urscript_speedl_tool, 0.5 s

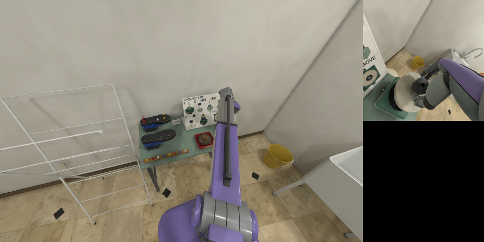R 400 637 746, -1 100 -1, 97 1 22, 50, tips 15 15 122, 24 80 123, 6 80 123, -9 31 78, -18 32 70. Base. Camera 881, 0 70 71, 100 0 0

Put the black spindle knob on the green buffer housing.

speedl(in_tool([0.001, -0.001, 0.001, 0.00, 0.00, -2.09]), a=5)
rq_move(116)
set_thumb([0.000, 0.000, 0.000])
set_index([0.000, 0.000, 0.000])
set_middle([0.000, 0.000, 0.000])
set_ring([0.000, 0.000, 0.000])
set_little([0.000, 0.000, 0.000])
set_base([0.000, 0.000, 0.000])
